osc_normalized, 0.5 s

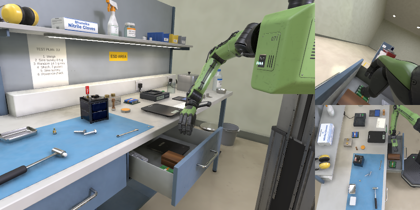R 263 -258 178, 15 40 -90, 56 72 41, 33, tips 15 22 124, 21 70 126, 4 70 126, -12 72 122. Camera 559 543 532, -17 -95 -26, -99 17 4

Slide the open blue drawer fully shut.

[-0.350, -0.082, 0.060, 0.384, -0.410, 0.009, 0.68, 0.001, 0.045, -0.006, 0.000, -0.031, -0.006, 0.000, -0.022, -0.002, 0.000, -0.020, -0.006]
